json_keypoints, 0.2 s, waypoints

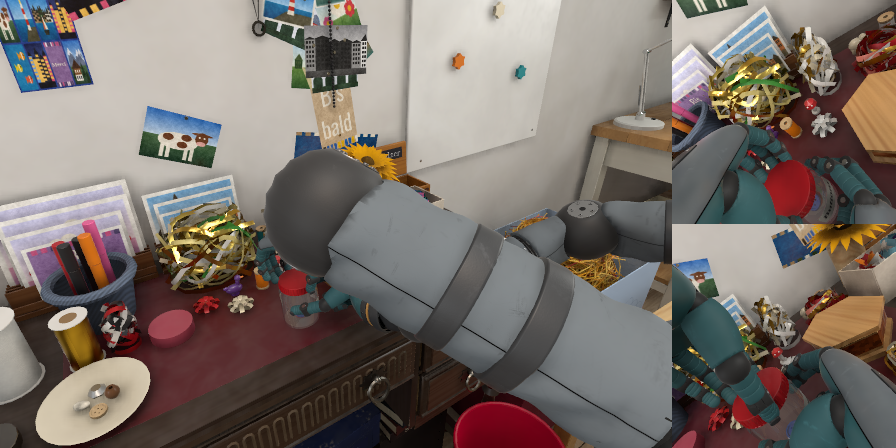R 580 221 46, 57 75 -33, 80 -60 0, 57, tips 15 10 124, 24 82 126, 7 83 125, -10 41 58, -21 40 53. L 584 222 85, 1 0 -100, -94 -33 -1, 53, tips 8 -13 124, 24 -80 125, 4 -82 125, -13 -74 122, -27 -76 109. Camera 69 434 482, 77 -43 -48, -51 -86 -5
{"right": {"points": [511.5, 130.2, 85.7, 549.2, 243.9, 46.4, 610.6, 197.3, 46.2], "thumb": [15.3, 10.2, 124.2], "index": [24.0, 82.0, 125.7], "middle": [6.5, 82.6, 125.1], "ring": [-9.7, 40.6, 57.6], "little": [-21.5, 40.4, 52.6]}, "left": {"points": [583.0, 221.9, 205.0, 549.4, 210.5, 84.7, 618.3, 234.4, 85.3], "thumb": [8.4, -13.0, 124.0], "index": [23.6, -79.9, 125.1], "middle": [4.5, -82.1, 125.1], "ring": [-12.9, -74.0, 121.5], "little": [-27.3, -76.0, 109.1]}}

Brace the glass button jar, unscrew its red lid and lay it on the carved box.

{"right": {"points": [510.6, 130.4, 84.2, 556.0, 238.7, 44.5, 604.9, 200.4, 44.4], "thumb": [18.3, 54.6, 111.3], "index": [21.5, 57.2, 120.7], "middle": [6.1, 59.8, 118.9], "ring": [-9.7, 40.9, 56.9], "little": [-21.2, 40.5, 52.4]}, "left": {"points": [583.6, 223.2, 206.3, 557.2, 212.5, 86.2, 610.8, 234.9, 86.5], "thumb": [24.4, -57.0, 110.0], "index": [20.4, -54.7, 119.3], "middle": [4.0, -63.4, 121.1], "ring": [-12.4, -69.5, 120.7], "little": [-27.3, -75.8, 109.1]}}
